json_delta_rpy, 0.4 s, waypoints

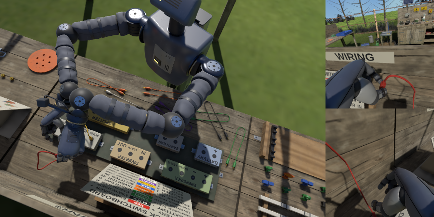R 701 -106 223, 40 54 -74, 81 -59 0, 17, tips 15 25 124, 15 69 125, 6 44 74, -10 40 66, -22 39 59. L 722 37 379, 49 -20 -85, -62 -76 -18, 3, tips 15 -34 124, 16 -59 126, 6 -45 63, -10 -43 56, -22 -42 51. Base. Camera 640 349 1081, -38 -21 -90, -64 76 9

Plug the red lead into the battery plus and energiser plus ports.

{"right": {"position": {"x": 35.0, "y": -33.8, "z": -65.3}, "rotation": {"roll": -0.1, "pitch": 0.2, "yaw": -2.6}, "grip": 0.18, "thumb": {"thumb_x": 0.0, "thumb_y": -0.1, "thumb_z": -0.7}, "index": {"index_x": -0.1, "index_y": -0.5, "index_z": 0.0}, "middle": {"middle_x": -0.1, "middle_y": 0.2, "middle_z": 0.3}, "ring": {"ring_x": -0.1, "ring_y": 0.0, "ring_z": -0.1}, "little": {"little_x": 0.3, "little_y": -0.1, "little_z": 0.0}}, "left": {"position": {"x": 17.6, "y": -46.3, "z": 17.2}, "rotation": {"roll": -13.0, "pitch": -4.2, "yaw": -0.9}, "grip": 0.00, "thumb": {"thumb_x": 1.4, "thumb_y": -12.0, "thumb_z": -3.4}, "index": {"index_x": 1.9, "index_y": 11.4, "index_z": -3.7}, "middle": {"middle_x": 0.0, "middle_y": 0.0, "middle_z": -0.1}, "ring": {"ring_x": -0.2, "ring_y": 0.5, "ring_z": 0.5}, "little": {"little_x": 0.6, "little_y": 0.4, "little_z": 0.3}}}
